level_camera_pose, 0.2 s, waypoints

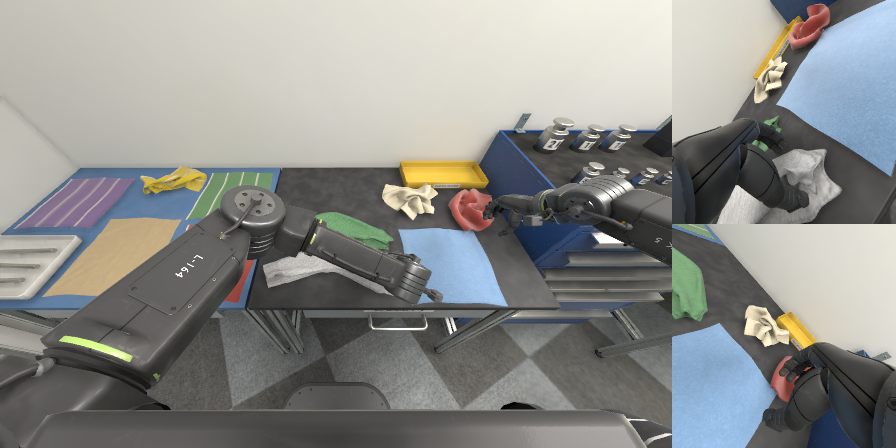R 406 442 366, 0 100 0, -18 0 98, 44, tips 13 11 104, 18 67 105, 3 68 105, -11 68 102, -23 70 92. L 144 557 287, -13 99 6, -25 2 -97, 56, tips 13 -5 105, 20 -73 105, 5 -74 105, -9 -34 55, -18 -33 50. Base. Head 0 50. Camera 1395, 0 77 64, 100 0 0
R601611342500600500482500598044t500500500i500500500m500500500r500500500l500500500 L536639322487599506475502403056t500500500i500500500m500500500r500500500l500500500 B500500500 E500500

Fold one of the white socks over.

R601611342500600500482500598045r500501500 L536641322488599505475502403056t500499500 E501500
